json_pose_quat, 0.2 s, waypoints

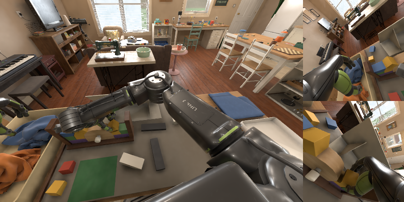R 446 73 925, -8 -33 -94, 98 -20 -1, 40, tips 15 13 124, 24 68 126, 6 68 126, -10 43 56, -22 42 51. L 438 345 1084, 3 8 -100, -100 -2 -3, 61, tips 15 -9 124, 24 -85 125, 6 -85 125, -10 -40 66, -21 -39 60. Base. Head -20 45. Camera 99 -25 1386, 66 -24 -71, -34 -94 0
{"right": {"position": [0.446, 0.073, 0.925], "rotation": [0.106, 0.763, 0.623, -0.137], "gripper": 0.040, "thumb": [0.015, 0.013, 0.124], "index": [0.024, 0.068, 0.126], "middle": [0.006, 0.068, 0.126], "ring": [-0.010, 0.043, 0.056], "little": [-0.022, 0.042, 0.051]}, "left": {"position": [0.438, 0.345, 1.084], "rotation": [0.039, -0.714, 0.699, 0.019], "gripper": 0.061, "thumb": [0.015, -0.009, 0.124], "index": [0.024, -0.085, 0.125], "middle": [0.006, -0.085, 0.125], "ring": [-0.010, -0.040, 0.066], "little": [-0.021, -0.039, 0.060]}, "base": [0.000, 0.000, 0.000], "head": [-0.349, 0.785]}

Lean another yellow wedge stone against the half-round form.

{"right": {"position": [0.447, 0.074, 0.921], "gripper": 0.025, "thumb": [0.016, 0.033, 0.121], "index": [0.023, 0.057, 0.123], "middle": [0.006, 0.060, 0.122]}, "left": {"position": [0.438, 0.345, 1.085]}}
